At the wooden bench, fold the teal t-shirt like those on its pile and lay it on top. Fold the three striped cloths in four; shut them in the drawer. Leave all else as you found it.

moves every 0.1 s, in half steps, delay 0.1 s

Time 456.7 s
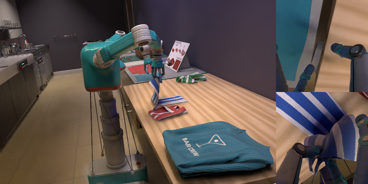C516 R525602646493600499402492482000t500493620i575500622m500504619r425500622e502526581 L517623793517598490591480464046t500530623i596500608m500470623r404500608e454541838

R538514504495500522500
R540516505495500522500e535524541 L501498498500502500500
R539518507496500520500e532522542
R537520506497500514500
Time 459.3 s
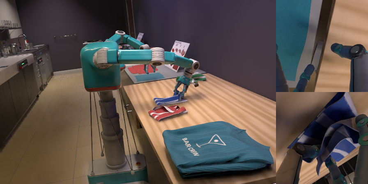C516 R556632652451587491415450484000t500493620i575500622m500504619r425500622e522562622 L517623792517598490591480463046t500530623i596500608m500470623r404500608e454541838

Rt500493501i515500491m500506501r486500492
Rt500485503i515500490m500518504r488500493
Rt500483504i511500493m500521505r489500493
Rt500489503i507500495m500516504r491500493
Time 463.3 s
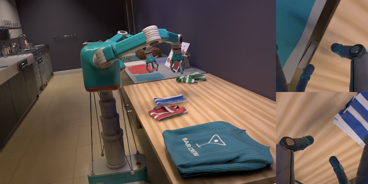C516 R561596674505599513401506491043t500472624i597500608m500528623r404500608e516530609 L523619789516598492598483491046t500530623i596500608m500470623r404500608e460542836

L526482484500464504500
L526484484499464506500
L526486484497462505500
L528488485497462505500
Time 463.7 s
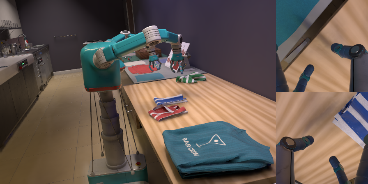C516 R561596674505599513401506491043t500472624i597500608m500528623r404500608e516530609 L529616786514599496597487519047t500530623i596500608m500470624r404500608e467542833

L528488485497462505500t500501500e533496481
L528490485498462504500e534494477
L527492487498464504500
L528494485498464504500
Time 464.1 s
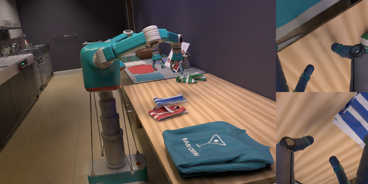C516 R561596674505599513401506491043t500472624i597500608m500528623r404500608e516530609 L536614783512599498588491546048t500530623i596500608m500470624r404500608e474541829

L530496486498462504500m500499500
L530496486496462503500
L530496486497462501500
L529496488498464499500
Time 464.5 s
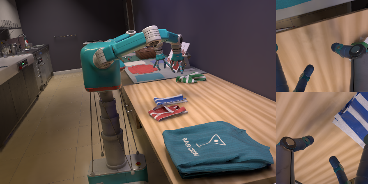C516 R561596674505599513401506491043t500472624i597500608m500528623r404500608e516530609 L543614780510599498571494570048t500531623i596500608m500469624r404500608e481542825

L530496486498464499500t500501500
L530496486496462500500
L530498486496462500500
L529498488498462499500
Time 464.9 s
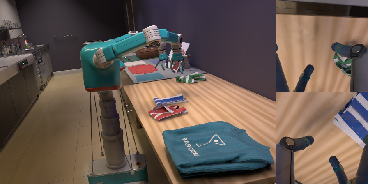C516 R561596674505599513401506491043t500472624i597500608m500528623r404500608e516530609 L550614777510599499549496587049t500531623i596500608m500469624r404500608e486544820

L532496487498464499500t500501500m500499500
L532496487497464501500e527500471
L532498487497462501500e524500472
L532498487498462499500e524504472
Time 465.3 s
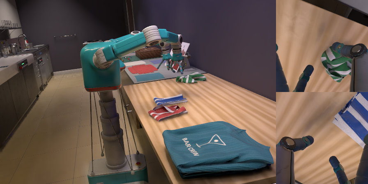C516 R561596674505599513401506491043t500472624i597500608m500528623r404500608e516530609 L556614775510599500526497597051t500532624i596500608m500468624r404500608e492544815

L532496487498464499500e522502471
L531496489498466499500
L525496491497470501500
L517496493497476501500
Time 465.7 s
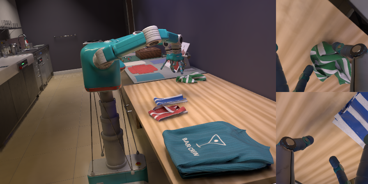C516 R561597674505599513401506491043t500472624i597500608m500528623r404500608e516530609 L564614772510599502495498600051t500532624i596500608m500468624r404500608e497545809

L512498495498484499500
L505498498
hold
hold
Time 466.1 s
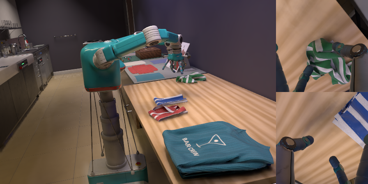C516 R561596674505599513401506491043t500472624i597500608m500528623r404500608e516530609 L566614771510599502486500599051t500532624i596500608m500468624r404500608e499546806

L504504497500500500500t500501500m500499500
L510512494t500503500m500497500
L515524492499500502500
L519530494m500497500
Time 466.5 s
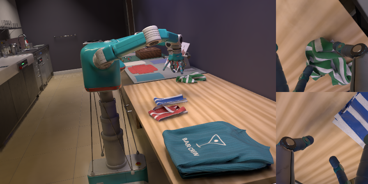C516 R561596674505599513401506491043t500472624i597500608m500528623r404500608e516530609 L568616770510600502486500599054t500534624i596500608m500466624r404500608e500547804

L517534493501500503500t500502500
L515536492500500504500
L510540494
L507540495
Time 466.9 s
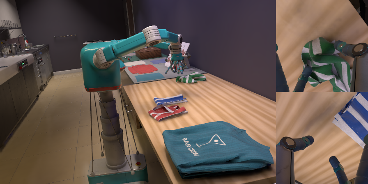C516 R561596674505599513401506491043t500472624i597500608m500528623r404500608e516530609 L571624769507600501486500599059t500536624i596500608m500464624r404500608e503553799

L504540497
L504538497
L501528498
L501516498
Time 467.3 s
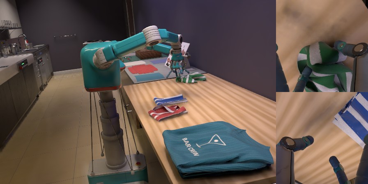C516 R561596674505599513401506491043t500472624i597500608m500528623r404500608e516530609 L573634768506600501486500599059t500536624i596500608m500464624r404500608e505560796

L499506502
hold
hold
L498496499
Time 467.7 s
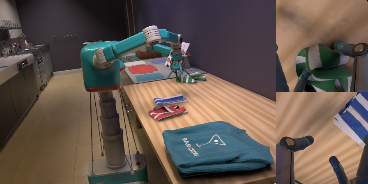C516 R561596674505599513401506491043t500472624i597500608m500528623r404500608e516530609 L573636768507600501486500599059t500536624i596500608m500464624r404500608e505561795

Lt500499499m500502499
Lt500495499i499500501m500507498r501500501
Lt500496500i500500501m500504500r500500501
Lt500496500m500504500
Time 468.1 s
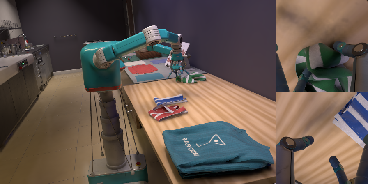C516 R561596674505599513401506491043t500472624i597500608m500528623r404500608e516530609 L573636768507600501486500599053t500534623i596500608m500468623r404500608e505561795

Lt500495499i499500501m500507499
Lt500487496i497500503m500518494r503500503
Lt500480492i495500504m500528487r504500504
Lt500477489i494500505m500531482r506500505
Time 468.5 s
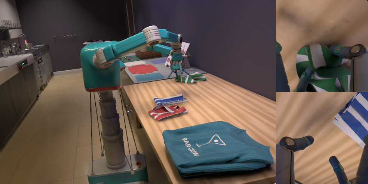C516 R561596674505599513401506491043t500472624i597500608m500528623r404500608e516530609 L573636768507600501486500599039t500527622i595500610m500475621r406500610e505561795

Lt500482491i494500504m500524486r506500505
Lt500491498i495500504m500510497r505500504
Lt500496500i494500504m500504501r504500503
Lt500494499i494500504m500505500
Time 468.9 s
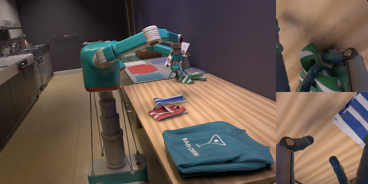C516 R561596674505599513401506491043t500472624i597500608m500528623r404500608e516530609 L573636768507600501486500599000t500510616i588500615m500498612r412500615e505561795

Lt500494499i496500503m500504501r502500501
Lt500495500i496500502m500501503
Lt500495500i498500501m500500503
Lt500496500i499500500m500499504r503500502
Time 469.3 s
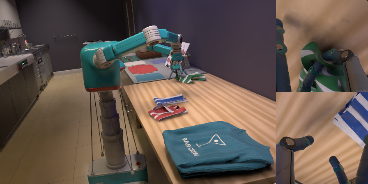C516 R561596674505599513401506491043t500472624i597500608m500528623r404500608e516530609 L573636768507600501486500599000t500510620i582500619m500498616r416500618e505561795

Lt500494499i499500500m500502502
Lt500493498i498500501m500505500
Lt500491496i497500501m500509496r500500499
Lt500482488i499500500m500521484r497500498
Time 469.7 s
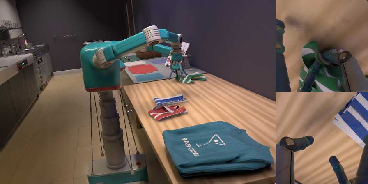C516 R561596674505599513401506491043t500472624i597500608m500528623r404500608e516530609 L573636768507600501486500599000t500509622i581500620m500496620r418500619e505561795

Lt500473479i499500500m500531470r498500499
Lt500473478i499500501m500531469r503500501
Li498500501r502500501
Li497500501
Li497500501r503500501
hold
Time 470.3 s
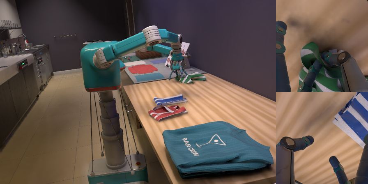C516 R561596674505599513401506491043t500472624i597500608m500528623r404500608e516530609 L573636768507600501486500599000t500508622i578500621m500497620r419500619e505561795

hold
L498496499r503500502
R499488502e506516492 L498486499r503500501e497500501
R500472500e509526487 L498472499e494500503
R498458499e507522486 L500458500e492496503
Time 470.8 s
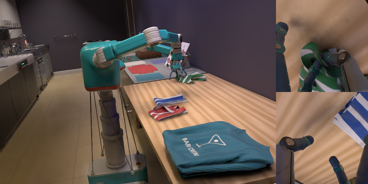C516 R562595674505599513401506491043t500472624i597500608m500528623r404500608e517531608 L573634768507600501486500599000t500508622i576500621m500497620r424500622e505561795

R496450498e506512489 L497450501e492492503
R498446499e505500496 L498446499e493482501
R497456501e503492499 L498456499501500498500e494480499
R499458502e502488501 L500458500e495478497
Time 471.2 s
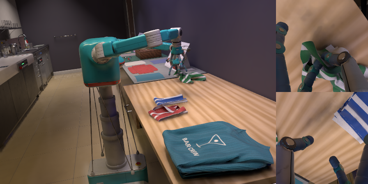C516 R561584674505599514401506491043t500472624i597500608m500528623r404500608e518534606 L573624768507600501486500599000t500508622i576500621m500497620r425500622e503559796

R500458500e502484501 L499458502e496476495
R498456499e502482501 L497456501e496474495
R498454499e501482503 L498452499e496474495
R497456501e501484503 L498454499e497474494
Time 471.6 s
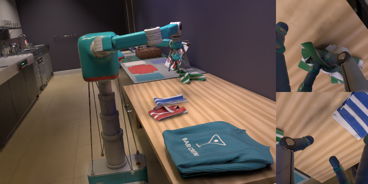C516 R562575674504599514401506491043t500472624i597500608m500528623r404500608e518530606 L573615768507600501486500599000t500508622i576500621m500497620r425500622e502553795

R497456501e501486503 L498456499e497476494
R498460499e500488504 L498460499e497478494
R498472499e500494504 L497472501e496484491
R498486499e500506504 L499486502e497498492
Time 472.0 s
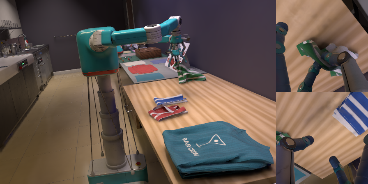C516 R561568674504599514401506491043t500472624i597500608m500528623r404500608e519527607 L573607768507600501486500599000t500508622i576500621m500497620r425500622e502548794

Re501510503 Le498506495
hold
hold
hold
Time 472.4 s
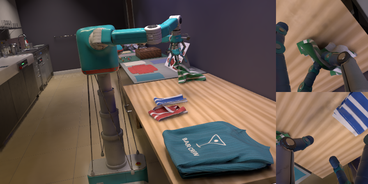C516 R562567674504599514401505491043t500472624i597500608m500528623r404500608e519528607 L573606768507600501486500599000t500508622i576500621m500497620r425500622e501548793

hold
R494500499504502497500 L495482497
R490504497508506497500 L491466495498502499500
R484508496513510498500 L486452493499504497500
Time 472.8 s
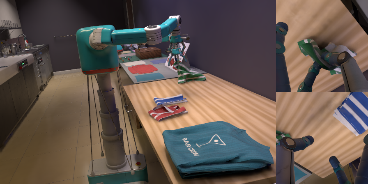C516 R561567674505599514401506492043t500472624i597500608m500528623r404500608e518528606 L573605768507600501485500599000t500508622i576500621m500497620r425500622e501547793

R480510496518512496500 L481444490
R480512496521512495500 L481438490499502497500
R479514493520514497500 L481434485499504497500
R478514495520514497500 L480434483499506497500
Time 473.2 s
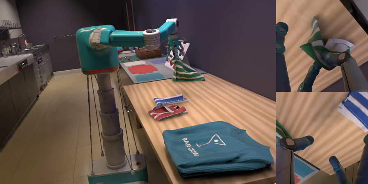C516 R558570673510596528400509502043t500472624i597500608m500528623r404500608e515533598 L570592766509600500488501599000t500508622i576500621m500497620r425500622e500544798

R478514495521514495500 L480436483
R478516495522514496500 L478436482498504499500
R478516495522514496500 L478436482499504497500
R477518497521514495500 L476438481499504497500
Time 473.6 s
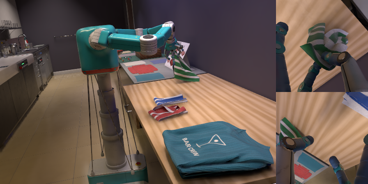C516 R553574672516590541402510515043t500472624i597500608m500528623r404500608e510540588 L566578762511599499491502600000t500508622i576500621m500497620r425500622e500539801

R475518496522514496500 L477438479499504497500
R476518494522514496500 L477438479499504497500
R476518494522516496500 L476438476498504499500
R475518496521514495500 L476438476498506499500e500456504
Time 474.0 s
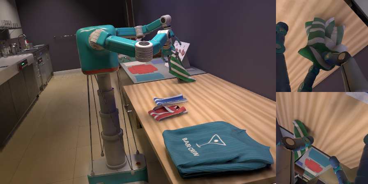C516 R549577671522582552404510525043t500472624i597500608m500528623r404500608e503547580 L562567758513599499494502600000t500508622i576500621m500497620r425500622e500534802

R476518499522512493500 L475440475498506499500e500450504
R475520500523512492500 L474440473498506499500e500448500
R472522501521512491500t500499500 L475442471497508501500e499450497
R473520504521512491500 L476442469497508501500e498442495
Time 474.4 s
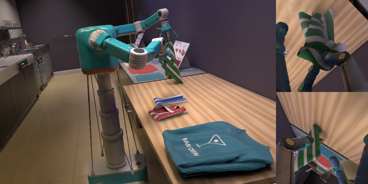C516 R545582671531572562407509537043t500472624i597500608m500528623r404500608e495554573 L557555752514599497498503600000t500508622i576500621m500497620r425500622e500524802

R472522506520512492500 L474446468499508502500e502454488
R473518508521510491500 L473444465500508500500e500454487
R473520513521510491500 L474448464499508502500e499454484
R472522515521512491500 L474448464497506501500e500458482
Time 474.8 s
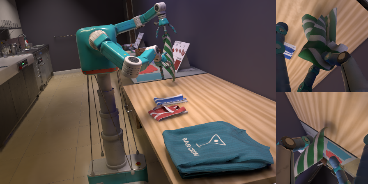C516 R539587673542557570412508547044t500471624i597500608m500528623r404500608e485564570 L551542744513599495505504600000t500508622i576500621m500497620r425500622e500513800

R472522515521512491500m500501500 L475448462497506501500e502466479
R472522515519510490500 L473450461499508502500e501462476
R473522517518510491500 L474450459499508502500e497456476
R473522517520510492500 L474452459498508499500
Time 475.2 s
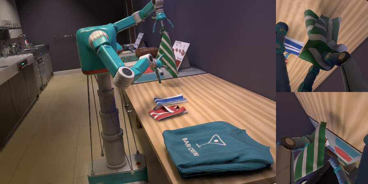C516 R533592676551543574416506555045t500471624i597500608m500529623r404500608e473578572 L546531736512599493510506599000t500508622i576500621m500497620r425500622e500504795

R472520519521510491500 L474454459498508499500e498464474
R473518517518510491500 L476456460e492456476
R476518515514510494500 L478462464499504502500
R481514510512508495500 L483472473499506502500
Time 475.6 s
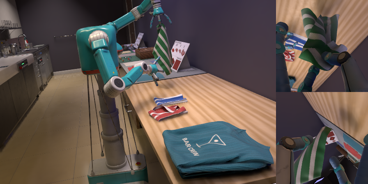C516 R528597680559529575421502561045t500471624i597500608m500529623r404500608e458590578 L541521727512599492515507599000t500508622i576500621m500497620r425500622e499495790

R489510508509504496500 L487482482
R494504506 L493490492
L497494496
hold
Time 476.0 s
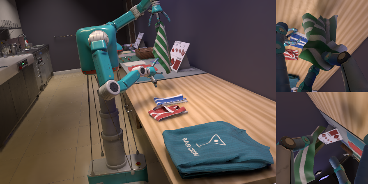C516 R526599681562524575423501563045t500471624i597500608m500529623r404500608e450595582 L539519723510599491517507598000t500508622i576500621m500497620r425500622e499492786

hold
R498496499
hold
hold
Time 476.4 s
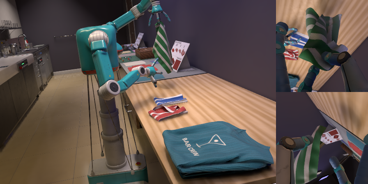C516 R526599681562524575423501563045t500471624i597500608m500529623r404500608e450595582 L539518723510599491517507598000t500508622i576500621m500497620r425500622e499492786

hold
hold
hold
hold
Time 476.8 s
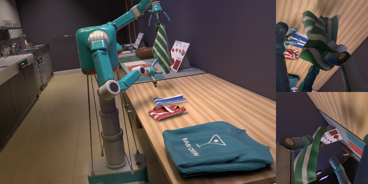C516 R526599681562524575423501563045t500471624i597500608m500529623r404500608e450595582 L539519723510599491517507598000t500508622i576500621m500497620r425500622e499492786

hold
hold
hold
hold
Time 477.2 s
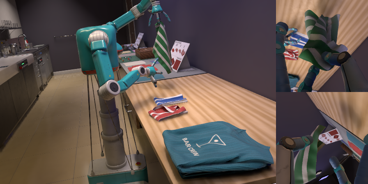C516 R526599681562524575423501563045t500471624i597500608m500529623r404500608e451595582 L539519723510599491517507598000t500508622i576500621m500497620r425500622e499492786

hold
hold
hold
hold
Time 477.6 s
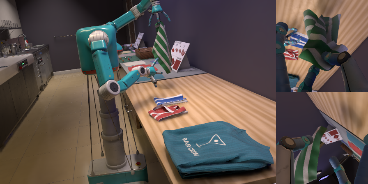C516 R526599681562524575423501563045t500471624i597500608m500529623r404500608e451595582 L539519723510599491517507598000t500508622i576500621m500497620r425500622e499492786

hold
hold
hold
hold
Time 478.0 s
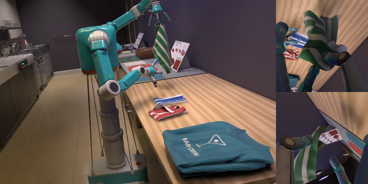C516 R526599681562524575423501563045t500471624i597500608m500529623r404500608e451595582 L539519723510599491517507598000t500508622i576500621m500497620r425500622e499492786

hold
hold
hold
hold
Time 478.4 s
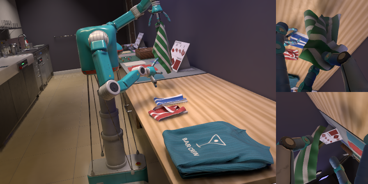C516 R526599681562524575423501563045t500471624i597500608m500529623r404500608e451595582 L539519723510599491517507598000t500508622i576500621m500497620r425500622e499492786

hold
hold
hold
hold
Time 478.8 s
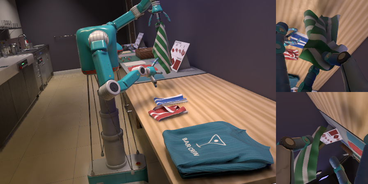C516 R526599681562524575423501563045t500471624i597500608m500529623r404500608e451595582 L539519723510599491517507598000t500508622i576500621m500497620r425500622e499492786

hold
hold
hold
hold
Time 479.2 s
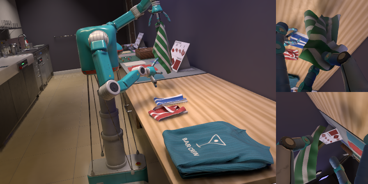C516 R526599681562524575423501563045t500471624i597500608m500529623r404500608e451595582 L539519723510599491517507598000t500508622i576500621m500497620r425500622e499492786

hold
hold
hold
hold
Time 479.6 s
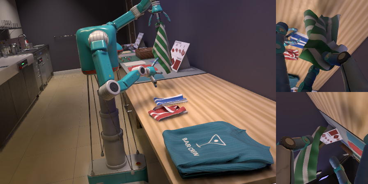C516 R526599681562524575423501563045t500471624i597500608m500529623r404500608e451595582 L539519723510599491517507598000t500508622i576500621m500497620r425500622e499492786

hold
hold
hold
hold
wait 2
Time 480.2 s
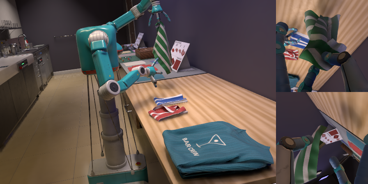C516 R526599681562524575423501563045t500471624i597500608m500529623r404500608e451595582 L539518723510599491517507598000t500508622i576500621m500497620r425500622e499492786

hold
hold
hold
hold
